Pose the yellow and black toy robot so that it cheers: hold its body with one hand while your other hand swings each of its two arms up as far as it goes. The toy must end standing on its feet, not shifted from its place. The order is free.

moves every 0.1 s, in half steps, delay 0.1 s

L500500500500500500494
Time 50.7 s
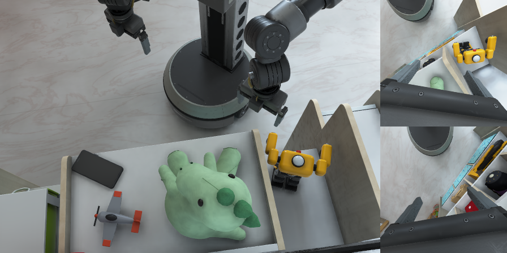C566 R436717416500600500579500438110e422623481 L529720354500600500579500439110e573637397

L502502499500504500500
L505504498500508500500
L510510493501514502500
L515514489499520503500
L520518485499526503500
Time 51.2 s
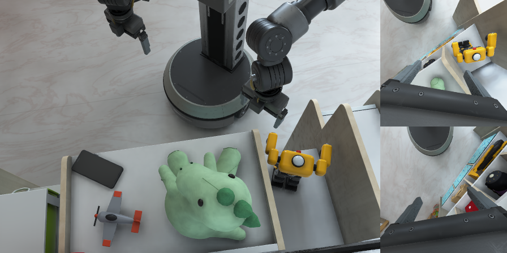C566 R436717416500600500579500438110e422623481 L531722353499600500574501433104e574637397

L524520485499532503500
L526522484499534503500
L525522482499536503500
L525522482499536503500
L525524482499536503500
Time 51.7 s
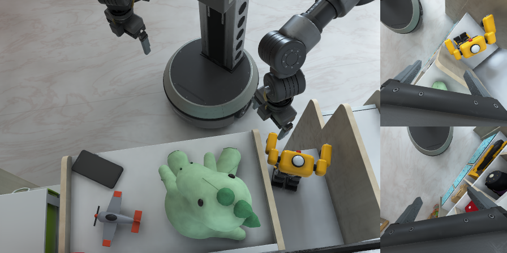C566 R436717416500600500579500438110e422623481 L537727349496600500551502414104e578641396

L525524482499534503500
L525522482499534503500
L529524481497536503500
L530528480497536503500
L535532476499534503500
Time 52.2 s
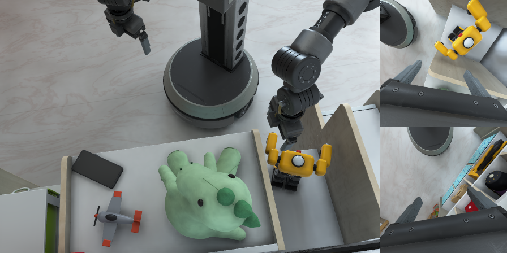C566 R436717416500600500579500438110e422623481 L544734344494600501520502402104e580645395

L539534474499534503500
L540536471498534505500
L542538471498534505500
L542536472498532505500
L537532475497528503500
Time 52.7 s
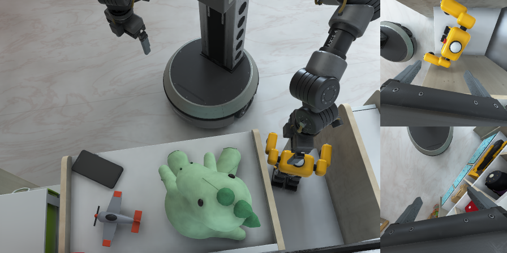C566 R436717416500600500579500438110e422623481 L555744336490599503489501401104e582650392

L528526479497522503500
L520518487499516503500
L512510492500510500500
hold
L500500500
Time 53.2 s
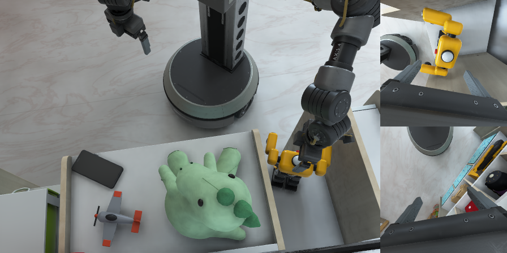C566 R436717416500600500579500438110e422623481 L561749332488599504474500404104e581654389

hold
hold
L491518500
L480540500
L476558500
L475566498
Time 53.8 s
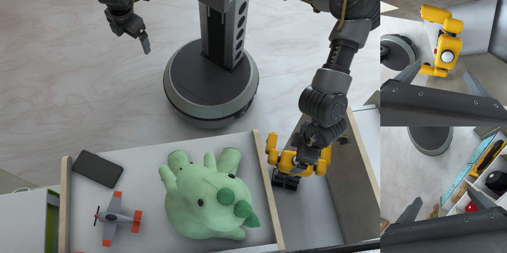C566 R436716416500600500579500438110e422623481 L559753332489599503474500403104e581656387

L484568498
L494562501
L498548501
L500534500498500501460
L500520500498500501460
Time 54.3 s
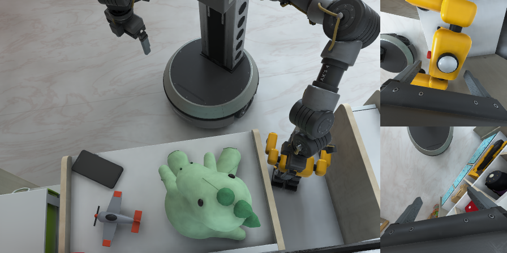C566 R436717416500600500579500438110e422623481 L555769332489599504474501403104e579665382

L500510500500500500460
L498502501500500500460
L498500501500500500460
L498498501500500500490
L500498500500500500490
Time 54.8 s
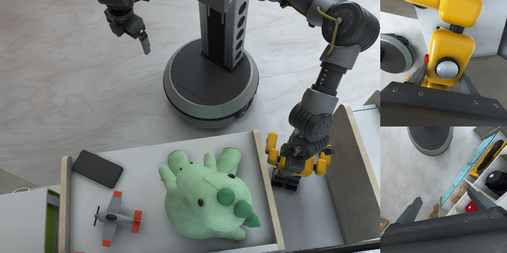C566 R436717416500600500579500438110e422623481 L555772332489599503474500403070e579667381

L500498500498500501490
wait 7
L498498501
hold
hold
L500498500500500500500
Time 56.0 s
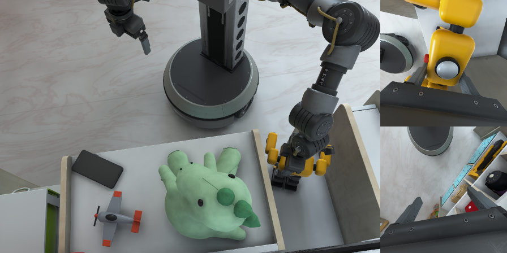C566 R436717416500600500579500438110e422623481 L555772332489599503474500403070e579667382

hold
hold
R505508498498502495460 L499488503
R514518492495504489460 L500478509500498500500
R523532483491506480460 L500468524500492500500
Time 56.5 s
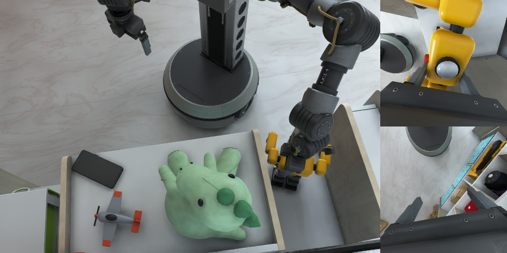C566 R437718416502600499578498438106e421624480 L555771332488599503474500403070e579667382

R530542478489508474460 L499466542500486500500
R535548476487508471460 L499466566500478500500
R539550474486510469460 L499472588502470499500
R542550471485510467460 L498478599502466499500e570498559
R542550471485510467460 L493480602502464499500e557494556
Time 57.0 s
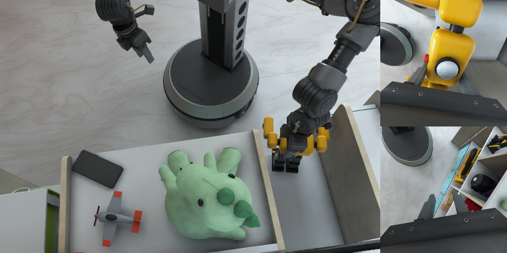C566 R446729409525596488570473433034e407633475 L555764348488599501493500400070e592664392

R537550470484510468500 L480480594502464499500e537488543
R537550470484512468500 L466482585504466498500
R537550470485512467500 L443482569505466498500
R537548470485510467500 L422482552506466499500
R535548471484510468500 L407482537504466500500e443478460
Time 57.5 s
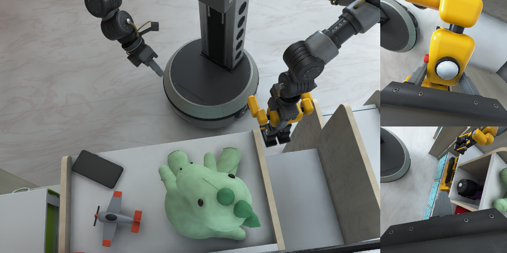C566 R456742401549583473552447433000e393650468 L546759369489599499524501403070e600662400

R535548471484510468500 L401482529504466500500
R535546471485510465500 L394480523506466499500
R534544472485510467500 L394480518506466499500
R532544473486510469500 L396482513504468500500
R533540475485508472500 L405484512504470500500
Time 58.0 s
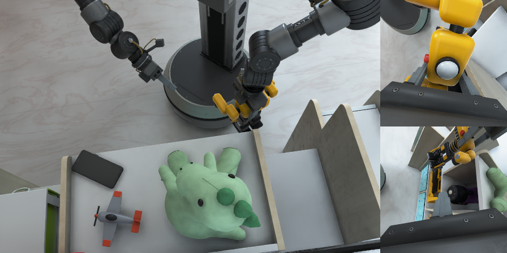C566 R466755393567561459527427437000e383675462 L520755375490599499553505415070e580653389

R527530482488508477500 L425486509504476500500
R517522488491506484500 L447488508504484500500
R508510494 L471492504503492501500
hold
hold
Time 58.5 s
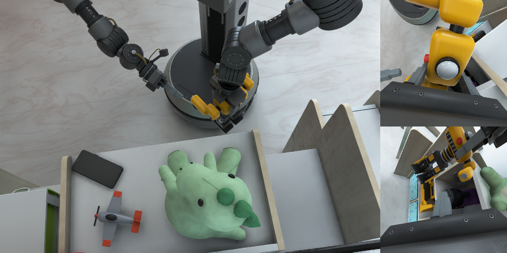C566 R470761390573547451513420442000e381694461 L506752376490599500566507425070e563646385

hold
L499498503
hold
hold
L499498503
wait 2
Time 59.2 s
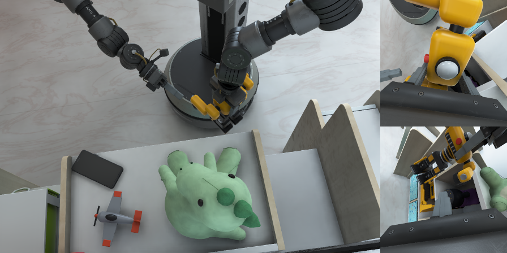C566 R471761390573547451513420442000e381694461 L506753376489599500566507425070e563646385

hold
R517506490499500498500
R536512477
R552518468
R554516463e557514470
R541500473e543498479
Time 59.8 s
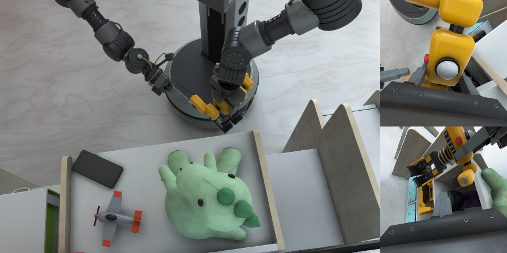C566 R477763385574547451513419442000e387697458 L506753376489599500566507425070e562646384

R522474486e519482489
R503452497500502500500
R495440504
R496432502 L499498503502500499500
R505432496
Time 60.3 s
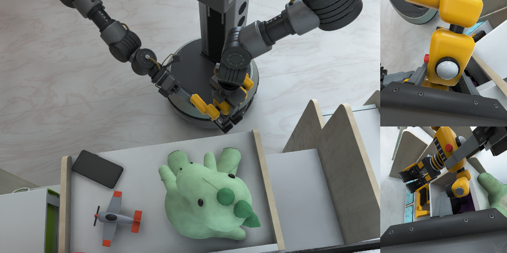C566 R482756382573547451512420442000e392692455 L506753376489599500566507425070e563646385

R510436487
R516440482
R517450479
R518462481
R516472482
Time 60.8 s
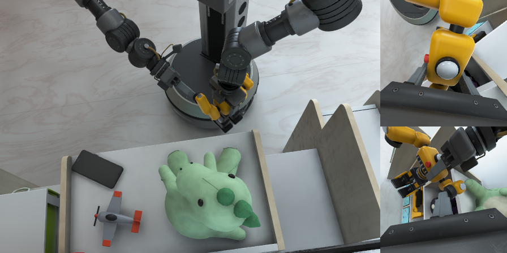C566 R484741378573547451512420442000e394682455 L506753376489599500566507425070e562646384

R514478483
R513484485
R510486489
hold
hold
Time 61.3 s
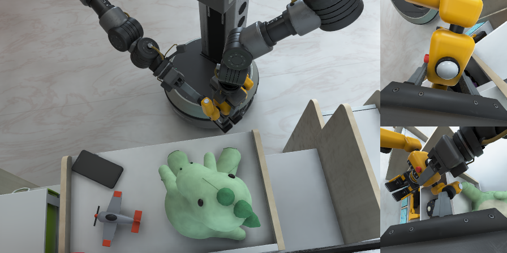C566 R488736374573548451513420441000e399679454 L506753376488599501567508426070e564647385

R505494498
hold
hold
R490494511
R475494527
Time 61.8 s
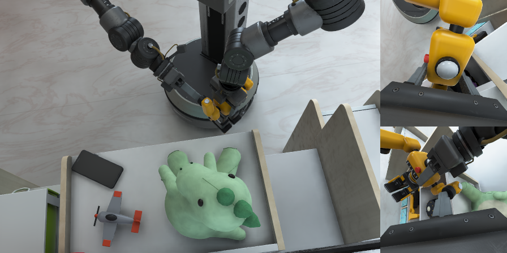C566 R488736374573548451513420441000e399679454 L506752376488599501567509426070e564647385

R458498543
R455504553501500497500
R485518559503498492500
R521536563505496487500
R547552567508494483500e491556495
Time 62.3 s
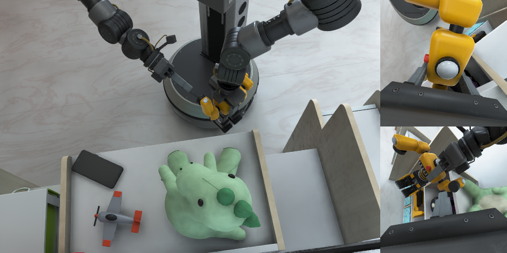C566 R480736385574546451511420441000e388678459 L505753377490599500566507425070e562646384

R557558569509494481500e499568492
R560560572510494478500e501580493
R560558572510494478500
R559558570508494479500
R562556566508496479500
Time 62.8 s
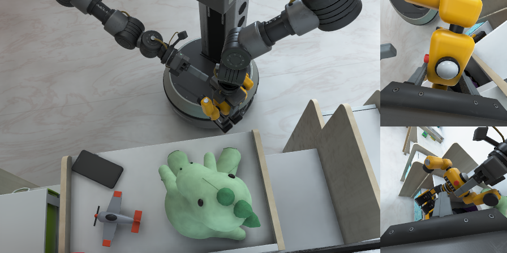C566 R494751402584536458500424435000e387697458 L506753376490599501566507425070e563647385

R565546548506496484500
R565534524504496489500
R563520498502498495500
R555506486
R532480488
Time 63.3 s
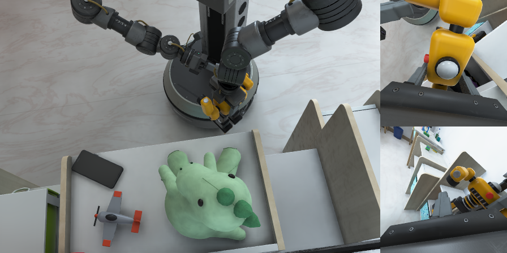C566 R511762412589527463493428431000e395716456 L506753376490599500566507425070e562646385

R510460498
R497444503e493452494
R495438504e491446495
R500436500e496448495
R504438494e500452496
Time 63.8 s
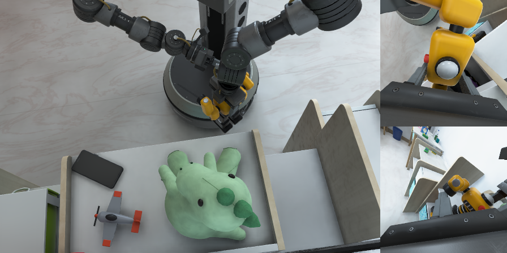C566 R515752411589527462493428431000e398708453 L506753376490599501565507425070e562646384

R510440487e508454492
R514446483e514458492 Le499500503
R518454481
R518462481
R515476485
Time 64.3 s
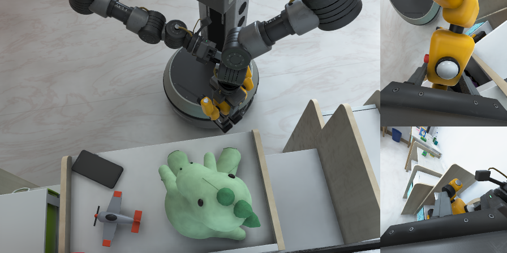C566 R518737407589527462493428431000e400696452 L506752376489599500566507425070e562646384

R513478485
R510484489
R509488491
R506492493
hold
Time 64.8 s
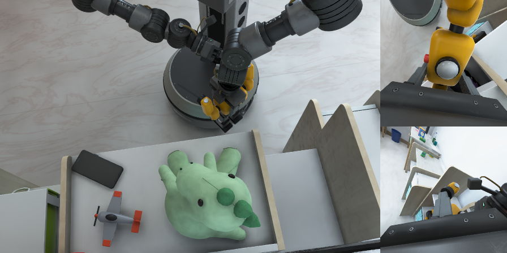C566 R521733404589527463493428431000e403693451 L506753376490599502565508424070e562646384

hold
hold
R492496506
R480496515
R464498527
R451500537499500498540 L501496502
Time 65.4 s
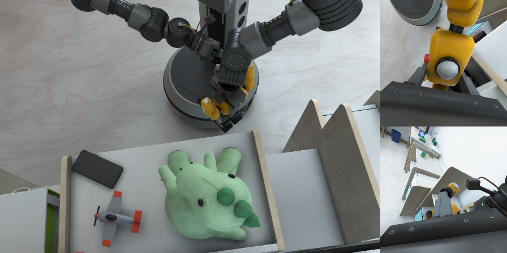C566 R519732405589527463493428431000e401693451 L506753376489599501566508425070e562646384

R436500544500500500540 L518498501499506498500
R432500548500500500540e429488533 L537504499497512499500
R427498548500500500540 L564508496498520501500
R428496545500500500540 L584512491498528501500
R440496538500498500540 L600514489497532499500
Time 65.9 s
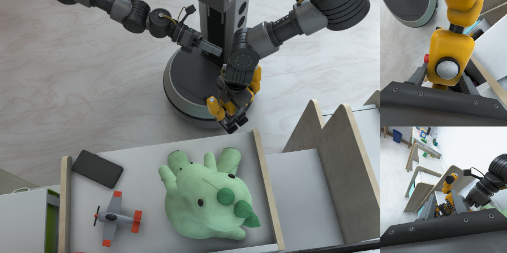C566 R503732416589527462492428431045e385691459 L513754376489599499559506420070e570648386

R458496528500498500540 L604514487495534498500
R476498515500500500536 L606514483495534498500
R492500506500500500500 L601514477497534499500
L596514466497534499500
L588514457497534499500
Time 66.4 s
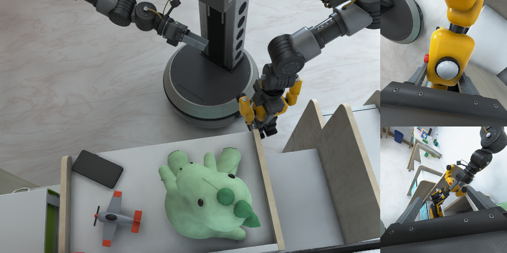C566 R493731422589527462492427432110e375691465 L539758371489599499532503405070e596662396

L568512441497534499500
L547512424497536499500
L526512410497536499500e467508464
L512514398497536499500e444500448
L503512398497534499500e428490442
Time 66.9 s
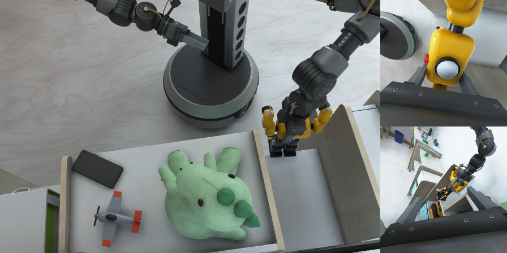C566 R494731422589527462493428431110e375691465 L554763355488599501500501400070e599667397

R498498501 L500512406497532499500e422488443
L500514426497526499500
L499518448497518499500
L499518472
L500518489499504498500
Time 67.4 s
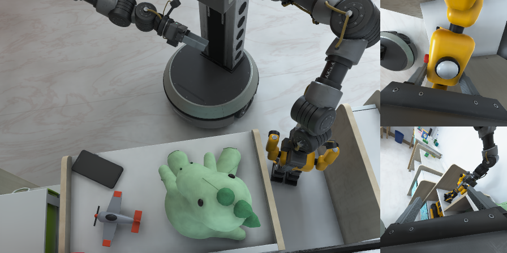C566 R493731421589527462493428431110e375691465 L555768334488599504475501403070e583667384

L498514496
L498510501
hold
hold
hold
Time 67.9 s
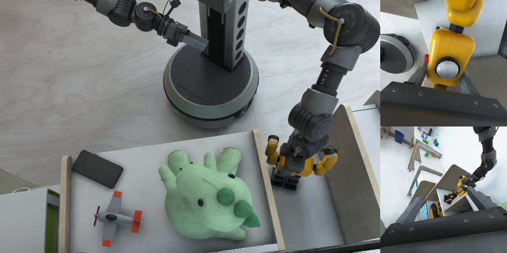C566 R493731421589527462493428431110e375691465 L555772332489599503473500404070e580669382

L500502500498500501534
hold
hold
hold
hold
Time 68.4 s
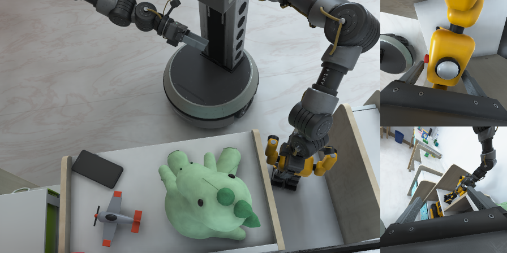C566 R493731422589527462493428431110e375691465 L555772332489599503473500404098e581669382

L500498500
L500496500
L500482500
L501464502
L502438505
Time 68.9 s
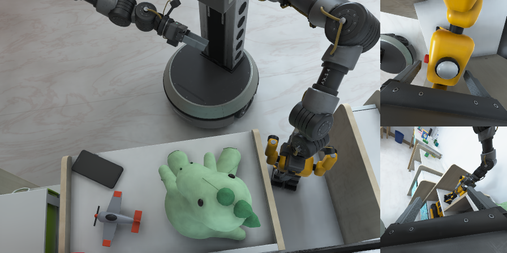C566 R493731421589527462493428431110e375691465 L555771332488599503473500404104e581668382

L507420510
L512404517
L520402526
L525400531
L525406533
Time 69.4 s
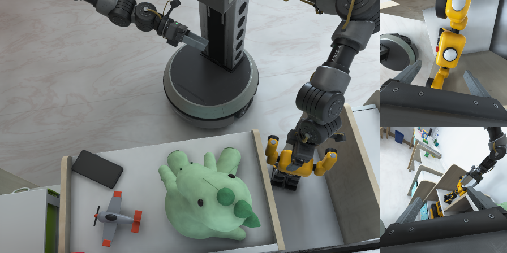C566 R493731421589527462493428431110e375691465 L558750335488599502473499404104e586657390

L521424528
L516448521
L509472511
hold
hold
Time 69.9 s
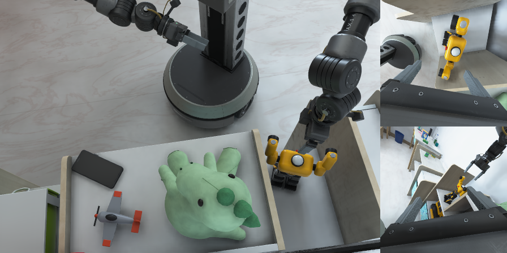C566 R493731422589527462493428431110e375691465 L562733342488599502473499404104e589648399

hold
hold
hold
hold
L501500497
hold
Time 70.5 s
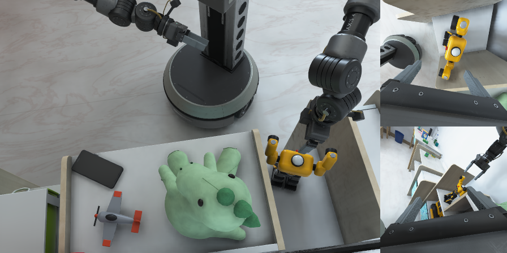C566 R493731422589527462493428431110e375691465 L562733341488599503473500404104e589648399

hold
L498498501
hold
hold
hold
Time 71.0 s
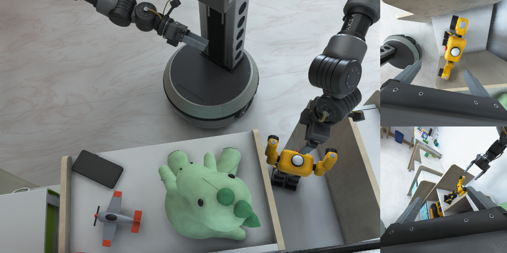C566 R493731422589527462493428431110e375691465 L562733341488599503473500404104e589648398

hold
hold
hold
hold
hold
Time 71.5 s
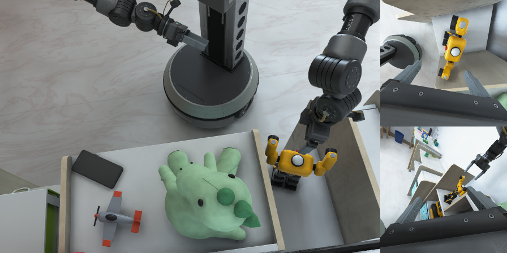C566 R493731422589527462493428431110e375691465 L562733341488599503473500404104e589648398

hold
hold
hold
hold
hold
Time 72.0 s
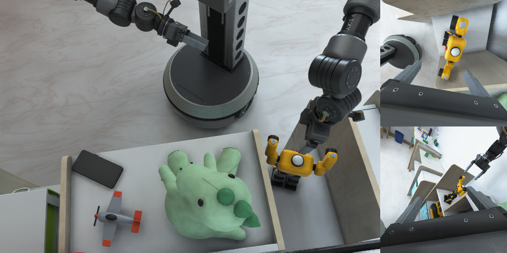C566 R493731422589527462493428431110e375691465 L562733341488599503473500404104e589648398

done
